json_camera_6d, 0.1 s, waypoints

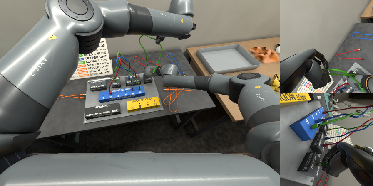R 61 -143 829, -6 -10 99, -99 -9 -7, 5, tips 15 35 123, 24 56 125, 6 58 125, -13 51 121. L 87 -280 597, -34 53 78, 9 84 -53, 0, tips 18 -37 108, 24 -53 109, 6 -45 63, -14 -43 57. Base. Head 0 57. Camera 714, 0 -54 -84
{"right": {"position": [0.061, -0.143, 0.829], "rotation": [-0.093, 0.991, 0.099, -0.994, -0.087, -0.065], "gripper": 0.005, "thumb": [0.015, 0.035, 0.123], "index": [0.024, 0.056, 0.125], "middle": [0.006, 0.058, 0.125], "ring": [-0.013, 0.051, 0.121]}, "left": {"position": [0.087, -0.280, 0.597], "rotation": [0.936, 0.112, 0.334, 0.090, 0.841, -0.533], "gripper": 0.000, "thumb": [0.018, -0.037, 0.108], "index": [0.024, -0.053, 0.109], "middle": [0.006, -0.045, 0.063], "ring": [-0.014, -0.043, 0.057]}, "base": [0.000, 0.000, 0.000], "head": [-0.001, 0.999]}

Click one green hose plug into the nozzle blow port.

{"right": {"position": [0.063, -0.139, 0.831], "rotation": [-0.092, 0.990, 0.102, -0.994, -0.086, -0.063], "gripper": 0.000, "thumb": [0.021, 0.058, 0.114], "index": [0.023, 0.040, 0.118], "middle": [0.006, 0.046, 0.119], "ring": [-0.013, 0.051, 0.121]}, "left": {"position": [0.087, -0.281, 0.597], "rotation": [0.937, 0.112, 0.332, 0.090, 0.839, -0.537], "gripper": 0.001, "thumb": [0.018, -0.044, 0.105], "index": [0.024, -0.046, 0.106], "middle": [0.006, -0.045, 0.063], "ring": [-0.013, -0.042, 0.056]}, "base": [0.000, 0.000, 0.000], "head": [0.000, 0.999]}
